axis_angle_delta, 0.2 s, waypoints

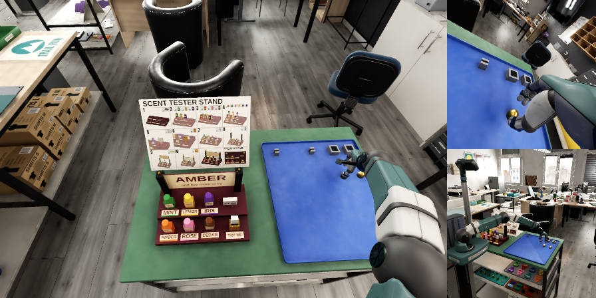R 457 664 61, 0 0 -100, 53 85 0, 38, tips 15 20 124, 21 73 126, 4 74 125. Base. Head 87 53. Camera -53 248 776, 3 61 -80, 100 -5 0

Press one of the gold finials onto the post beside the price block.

position: -0.2 0.0 0.1; rotation: -0.25 -0.94 -0.25 0.3; gripper: 3.8; thumb: 0.0 0.0 0.0; index: 0.0 0.1 0.0; middle: 0.0 0.0 0.0
base: 1.7 0.0 -0.1
